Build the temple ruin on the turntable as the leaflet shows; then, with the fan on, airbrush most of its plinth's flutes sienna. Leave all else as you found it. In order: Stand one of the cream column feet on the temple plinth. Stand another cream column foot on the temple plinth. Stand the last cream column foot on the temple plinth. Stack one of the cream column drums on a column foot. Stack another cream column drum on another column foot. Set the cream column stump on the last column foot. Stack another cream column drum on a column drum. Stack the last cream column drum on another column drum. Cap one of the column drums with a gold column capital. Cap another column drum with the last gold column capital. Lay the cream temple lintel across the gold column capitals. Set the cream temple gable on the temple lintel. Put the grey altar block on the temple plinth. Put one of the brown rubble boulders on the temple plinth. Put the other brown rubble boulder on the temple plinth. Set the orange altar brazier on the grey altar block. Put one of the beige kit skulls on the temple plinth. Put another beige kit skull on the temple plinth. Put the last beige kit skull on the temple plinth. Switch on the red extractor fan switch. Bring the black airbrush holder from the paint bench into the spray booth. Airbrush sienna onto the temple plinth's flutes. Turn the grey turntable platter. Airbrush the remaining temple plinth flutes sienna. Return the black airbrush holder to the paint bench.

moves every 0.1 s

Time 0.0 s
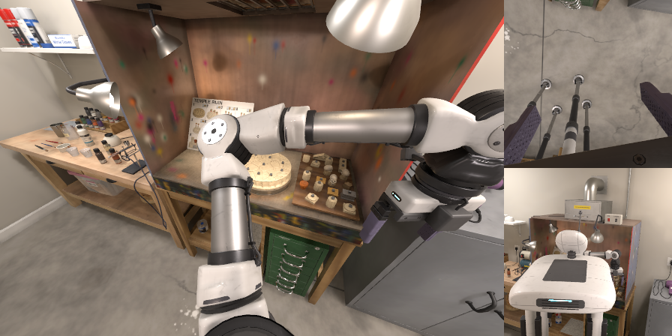C537 R569574297499600501600501503110e486537326 E498536

hold
B500502498
B499506494
B499513488
B498519482
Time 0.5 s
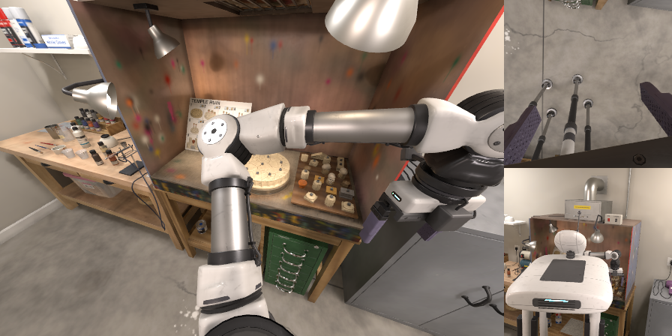C537 R569574297499600501600501503110e486537326 E498536

B498525476
B498530471
B498534467
B497537464
B497539462
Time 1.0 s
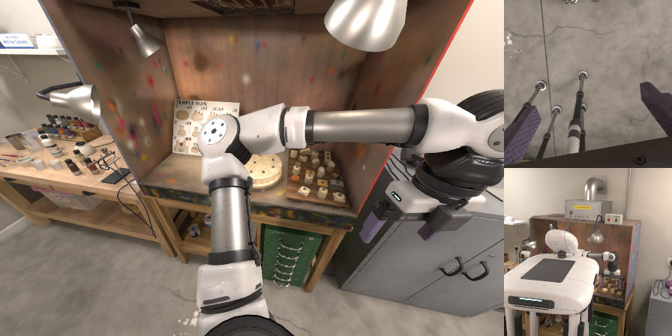C537 R569574297499600501600501503110e486537326 E498536

B497541461
B498541461
B498540462
B497538463
B497535466
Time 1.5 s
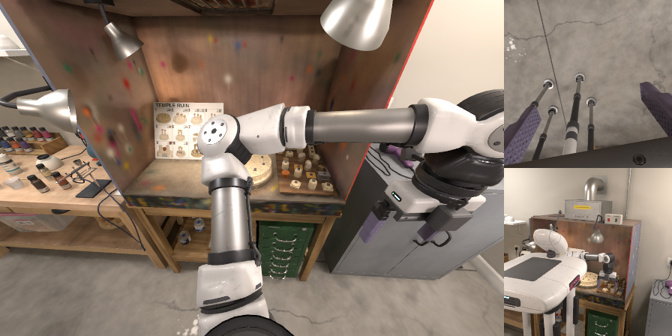C537 R569574297499600501600501503110e486537326 E498536

B498531469
B498527474
B498522479
B499516485
B499509490
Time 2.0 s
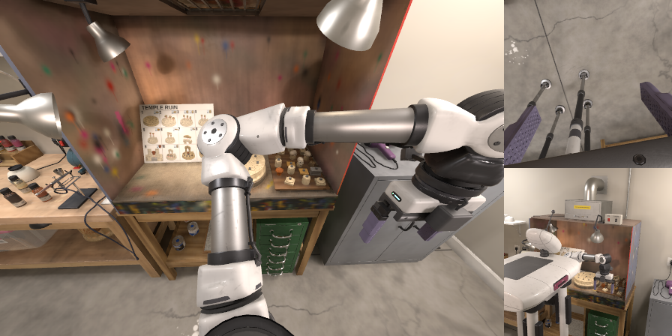C537 R569574297500600501600500503110e486537326 E498536

hold
hold
hold
hold
hold
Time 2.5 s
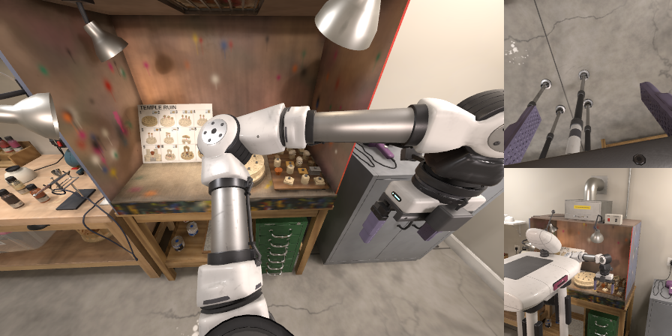C537 R569574297499600501600501503110e486537326 E498536

hold
R509501497494499497500
R520502494487499494500
R532503490480499491500
R541503487475498488500
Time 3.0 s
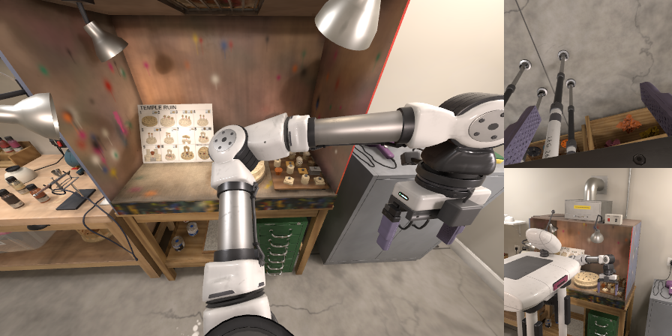C537 R580575293510597478599491506110e490544330 E498536

R545502486472497487500
R546501486470497486500
R545499488470497486500
R543496490471497486500
R539493492471497486500
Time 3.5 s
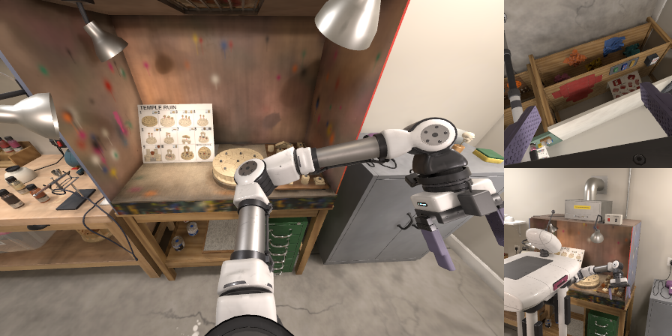C537 R604574286533566433594474521110e501569336 E498536

R535491494470497485500
R531487497470497485500
R527484501470497486500
R522481504471497487500
R517479507472497487500
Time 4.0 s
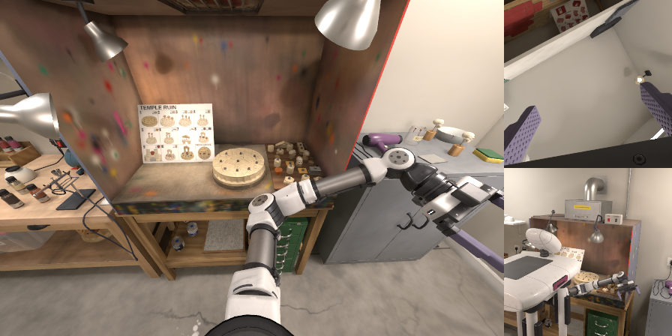C537 R618566286547511412585469542110e510599333 E498536

R511477509472496486500e510548483
R506477510471497485500e509549479
R502475511471497484500
R499474514471497484500
R495472517471497484500
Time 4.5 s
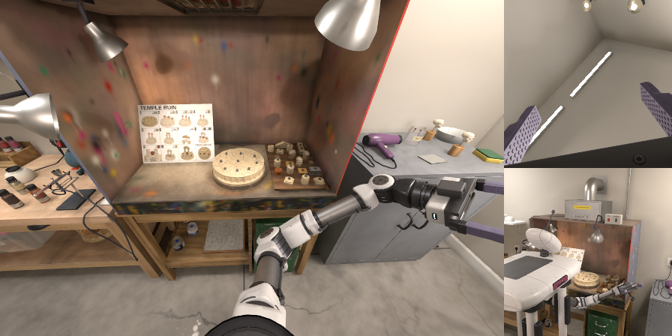C537 R621552292547452426574476562110e516625321 E498536

R492470520471497485500
R488468522471497485500
R484466524471497484500
R481464526471497484500
R479464528471497484500
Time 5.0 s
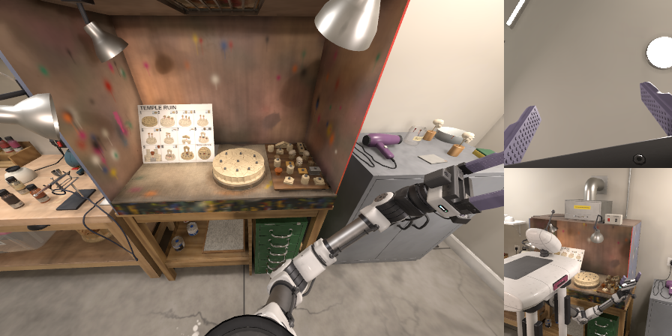C537 R613534305530411466566494575110e527642303 E498536

R478466529471497484500
R478468528471497484500
R478472526471497484500
R479477524471497484500
R480483522471497485500
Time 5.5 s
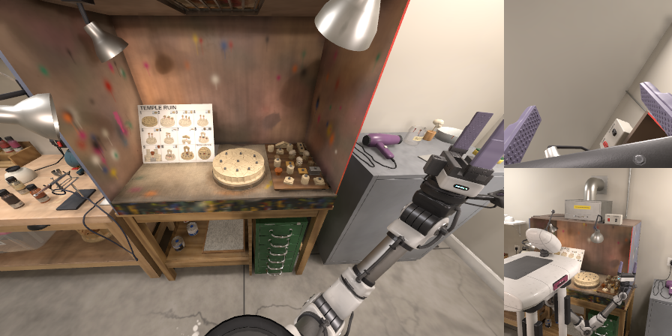C537 R602519320504402519564517575110e546646282 E498536

R480488520471497485500
R480494518471497484500
R482499516471496484500e543474443
R482505514472496482500e538468447
R482510512472496480500e536459444
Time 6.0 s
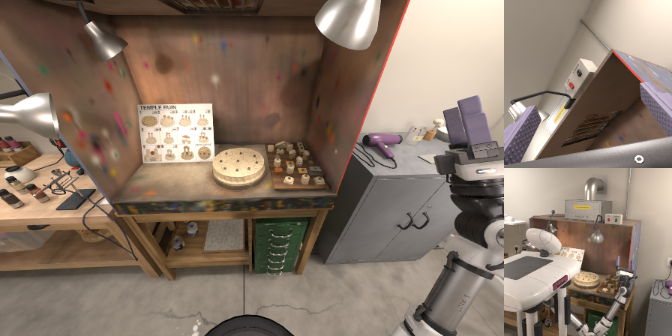C537 R593519330476427564568535565110e568635253 E498536

R483515509473496479500e533452442
R484520506474495478500e526452450
R485527503474495478500
R486531501475495478500
R488536498475495478500
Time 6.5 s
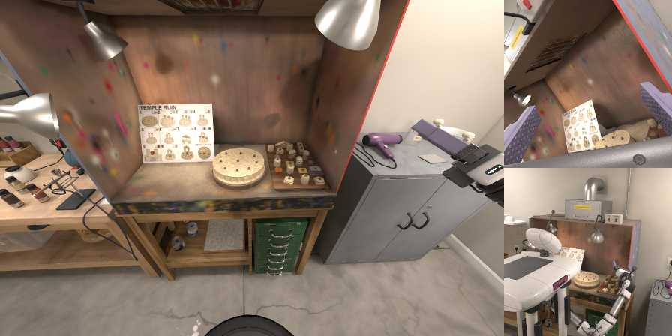C537 R585532332451478584577535554110e580612230 E498536

R489540496475494478500
R491544493475494478500
R492548491475495478500
R493550490476495478500
R494550489476495478500
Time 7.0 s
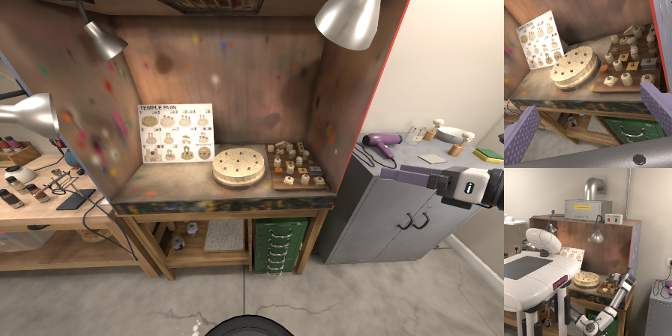C537 R581558328447538575585525547110e583594220 E498536

R495549488475495479500e502472493
R495549488475495479500
R496549487476495478500
R497547486476495478500
R497546486475495479500
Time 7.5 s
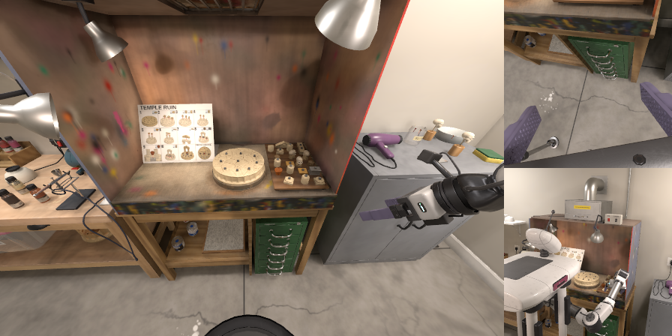C537 R579585321467584542588512546110e583579217 E498536

R497546487475495479500
R498544487476495479500e499459508
R498540487478496480500e498458511
R499531489483497484500
R499521493488498489500
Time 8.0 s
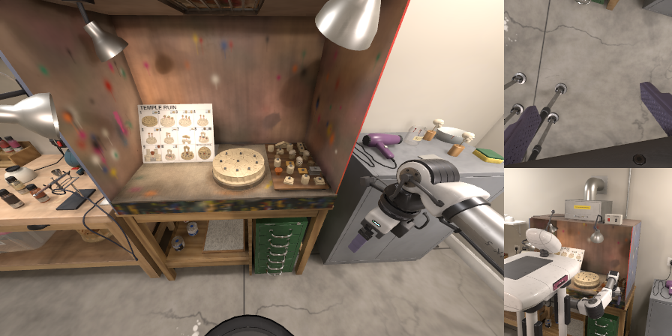C537 R578606314497600504587501550110e583561222 E498536

R500510496494499495500
R500503499498499499500
R500500500
R500500500500500500500
R500499500
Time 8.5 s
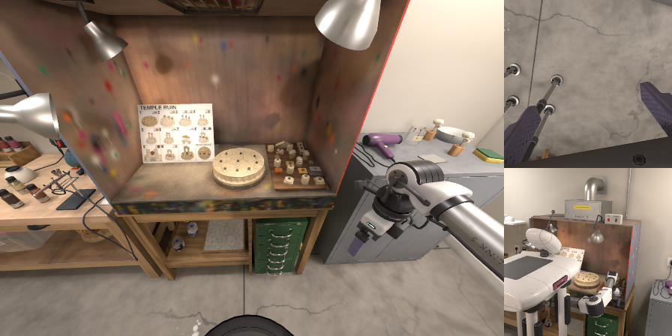C537 R578608314500600500586500551110e583559224 E498536

R500495500e500496500
R500488500e500488500
R500480500e500481500
R500477500e500478501
R500478500e500478501
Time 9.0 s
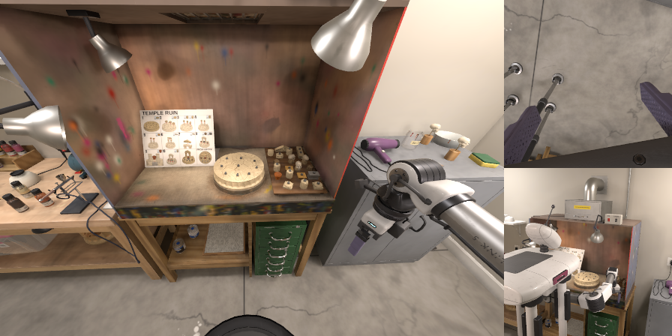C537 R578607314500600500586500551110e583559224 E498536

R500482500e500480500
R500490500
hold
hold
hold
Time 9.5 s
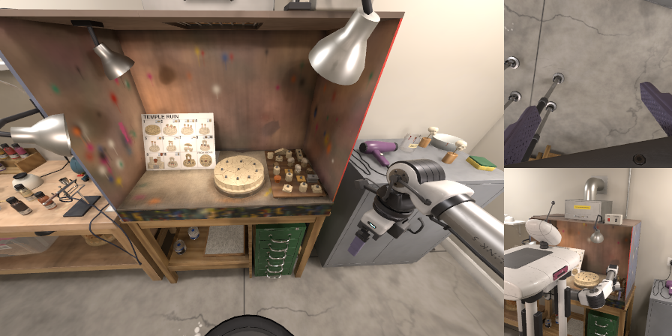C537 R578607314500600500586500551110e583559224 E498536

hold
B503501500
B511505500
B522510500
B533516499
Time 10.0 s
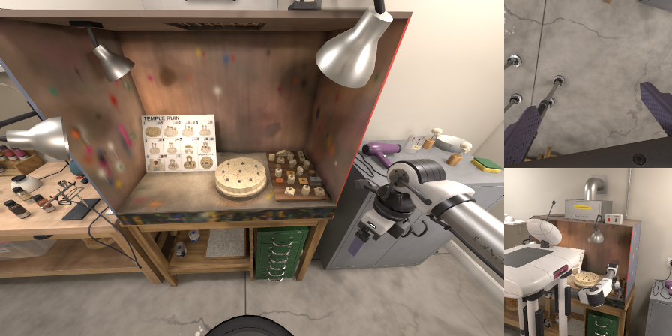C537 R578607314500600500586500551110e584559223 E498536

B542520499
R499500501 B550523499
B555525499
B557527498
B558527498
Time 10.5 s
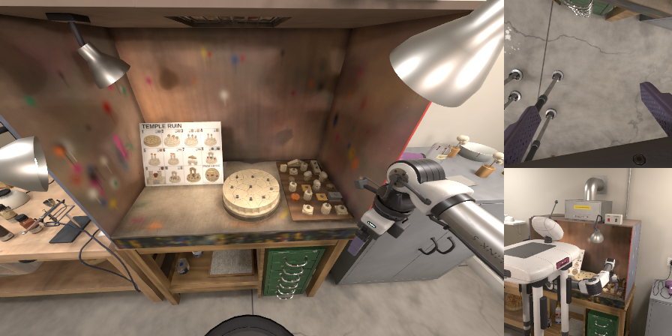C537 R578607314500600500586500551110e585559221 E498536

B556526498
B553525499
B547522499
B539518499
B530514499
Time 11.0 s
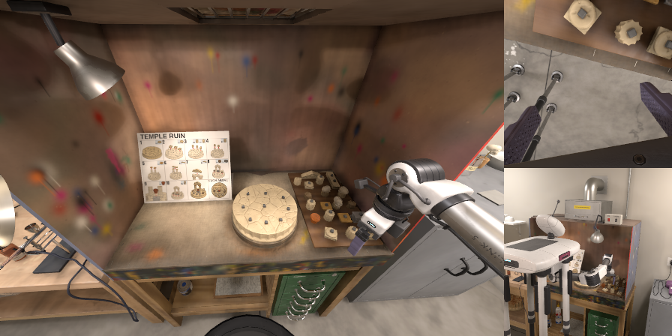C537 R578607314500600500586500551110e584559223 E498536

B520510500
B509504500
hold
hold
hold
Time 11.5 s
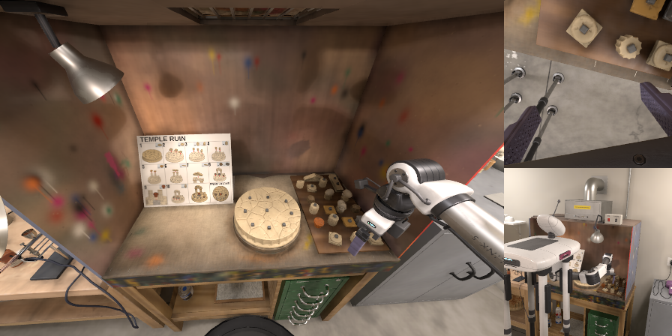C537 R578607314500600500586500551110e583559225 E498536

hold
hold
hold
R498503505500494500460
R495507512500487500460
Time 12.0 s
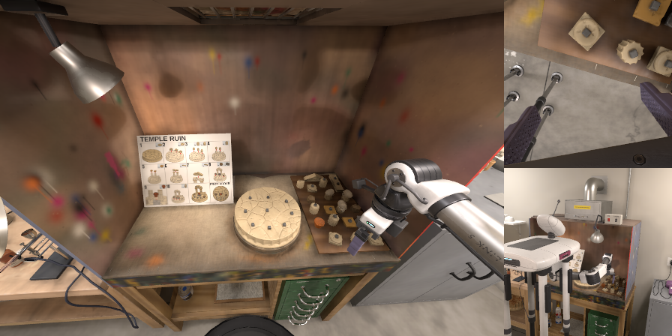C537 R577607315500600500584500554110e584559225 E498536

R493512518500479500460
R492515523500473500500
R491515525500471500460
R490513524500472500460
R492510519501478500470
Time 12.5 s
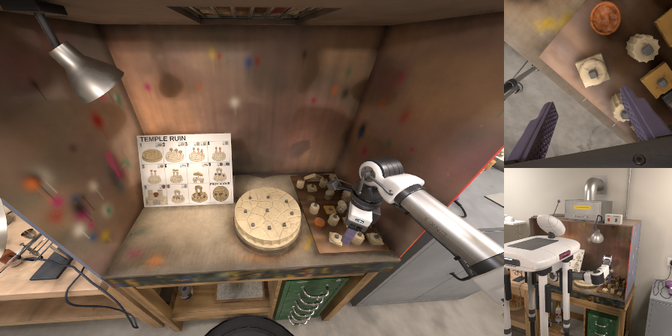C537 R572615328500600499546501589070e587564238 E498536

R495506513501485500500
R497502506
R499500502500498500500
hold
hold
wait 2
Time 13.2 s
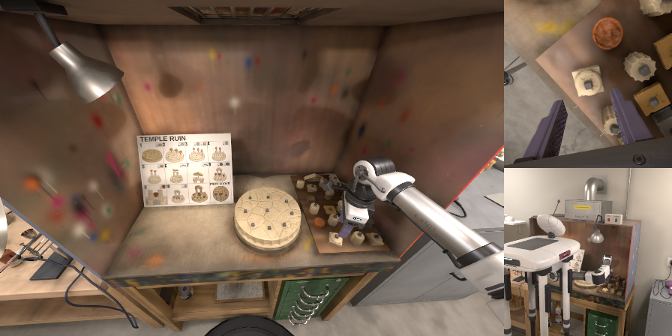C537 R571616330500600500537500593049e587565242 E498536

R500510501500501499500
R499521501
R499529501
R500531500e502520499
R500525500e501515500
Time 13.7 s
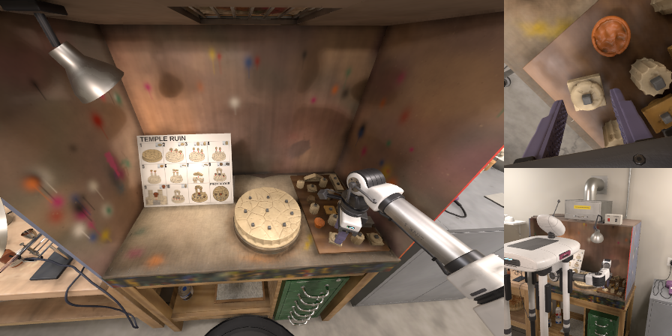C537 R571627331500600500538500592049e588571242 E498536

R500517500e501510498
R500508500e500504500
hold
hold
R500499500500500500460
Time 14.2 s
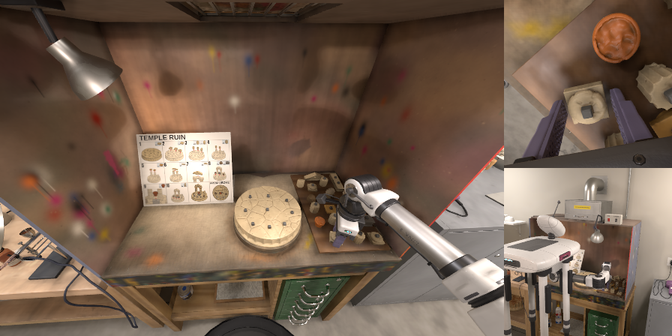C537 R571630331501600500538500592049e588572242 E498536

R500500500500500500460
R500500500500500500460
hold
R500500500500500500460
R500500500500500500490
R500500500500500500490
R500500500500500500490
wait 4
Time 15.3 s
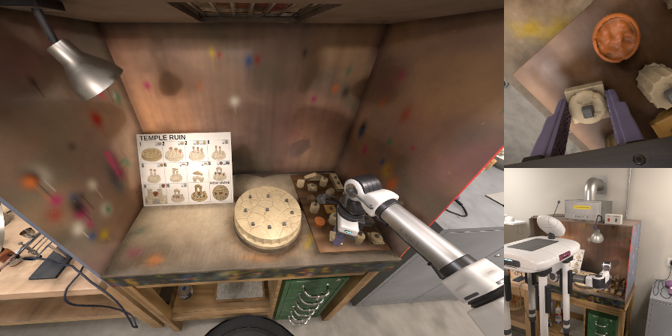C537 R571630331501600500538500592039e588572242 E498536

R499492500500498500500
R496482502500494500500
R487475506500485500500
R477472510500476500500
R469475514500470500500
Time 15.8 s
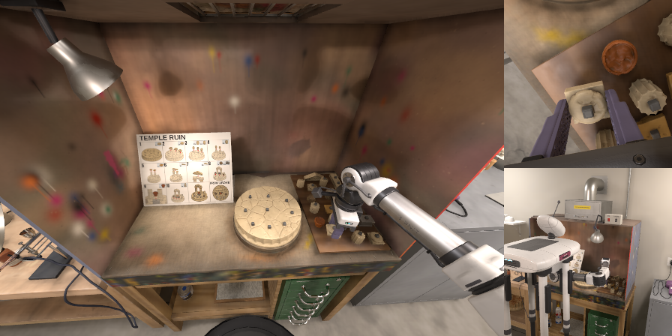C537 R566621333501600500517500599039e588567246 E498536

R463479516500469501500
R460483517500469501500
R459486518500469500500
R458488518500469500500
R458489519500469500500
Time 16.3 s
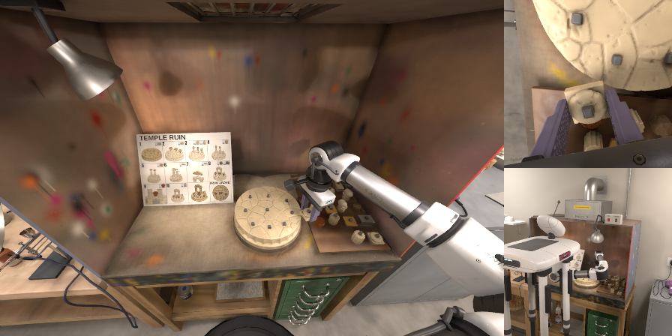C537 R544611342501600500459500591039e585563263 E498536

R458491519500469501500e491502538
R458492518500469501500
R458493518501469501500
R457493518501469500500
R457494519500469500500
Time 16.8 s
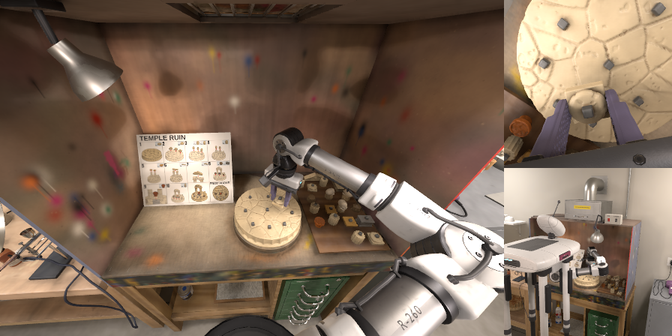C537 R521607353500600500415500552039e578563284 E498536

R458495519500469500500
R459496518500470501500
R461496516500473501500
R470498513501479500500
R481499509501486500500
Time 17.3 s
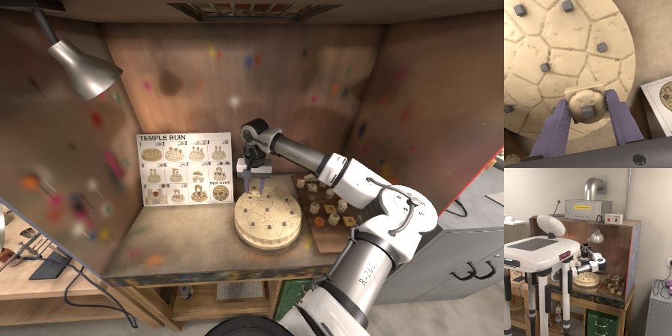C537 R500605362500600500400500502039e567562303 E498536

R491500504500493501500
R497500501
R500500500500500500500
hold
hold
hold
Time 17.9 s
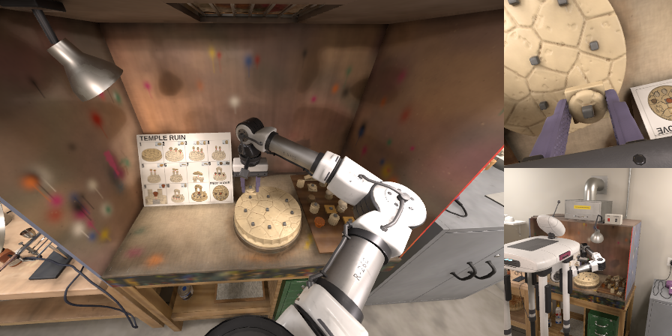C537 R498605363500600500400500496039e565563305 E498536

R499508505501500500500
R499516510501501500500
R499521510501501500500
R499520507501501500500
R499515503
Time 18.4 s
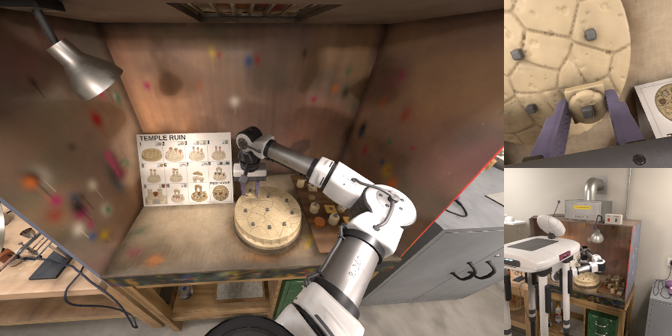C537 R497614367500600501400500498039e564566307 E498536

R499511500
R500511500
R500512500
R500508500
hold
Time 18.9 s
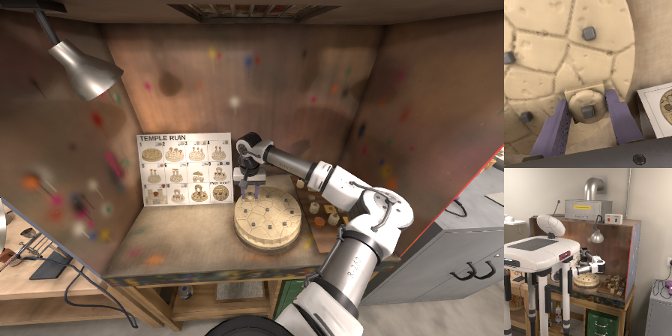C537 R497617367500600502400500498039e564568307 E498536

hold
R500503500
R500502500500500500510
R500501500500500500506
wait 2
R500499500
R501489500
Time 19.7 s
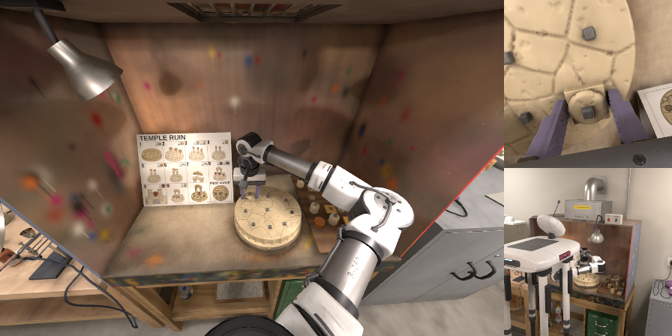C537 R497617367500600502400500498045e564568307 E498536

R502480501500499500500
R510475504500493500500
R520475508500485500500
R533483512500479500500
R542493516500476500504
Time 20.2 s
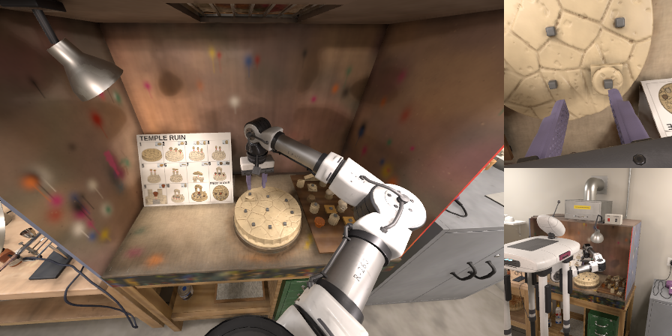C537 R506606370500600502403500478045e566564304 E498536

R547501518499475500500
R548505518499474500500
R549507518500474500500
R549508518500474500500
R548509518500474500500
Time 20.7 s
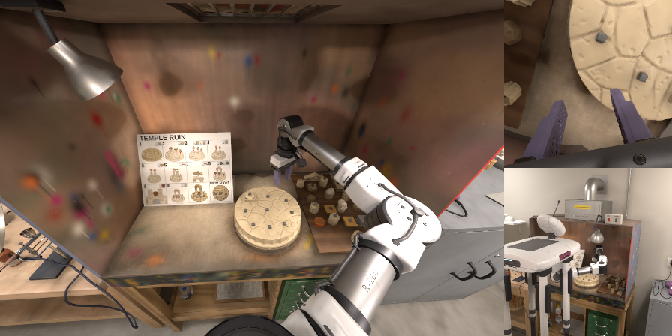C537 R532608380499600500424499435049e570568300 E498536

R548510518500473499500
R548511518500473499500
R547510518501474500500
R546509518501475500500
R544508517500476499500
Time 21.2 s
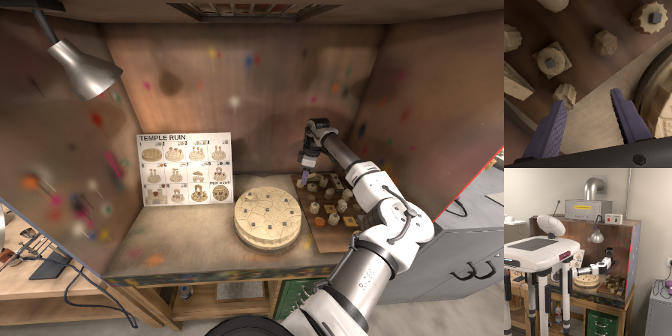C537 R558614389499600500464499407049e569570301 E498536

R533505513500481499500
R521502509501488499500
R511500505501494499500
hold
R500500500
